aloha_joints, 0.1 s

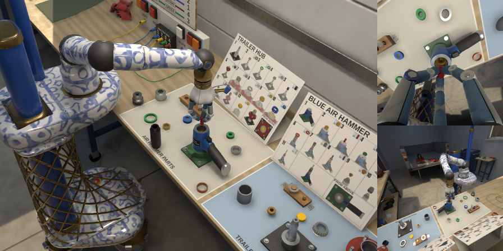R joints 100 63 74 94 116 -73 -47, 346 -413 191, 1 -1 -100, -83 -56 -1, 9, tips 0 -11 146, 11 6 147, -13 7 146. Torso joints 592. Base. Camera -378 -1334 1231, 43 60 -68, 81 -58 0
[1.742, 1.100, 1.296, 1.643, 2.033, -1.278, -0.826, 0.06, 0.000, -0.011, 0.146, 0.011, 0.006, 0.147, -0.013, 0.007, 0.146, 0.592, 0.000, 0.000, 0.000]

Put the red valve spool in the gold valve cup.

[1.735, 1.104, 1.292, 1.634, 2.035, -1.287, -0.829, 0.00, 0.000, -0.007, 0.144, 0.001, 0.003, 0.142, -0.002, 0.004, 0.141, 0.592, 0.000, 0.000, 0.001]
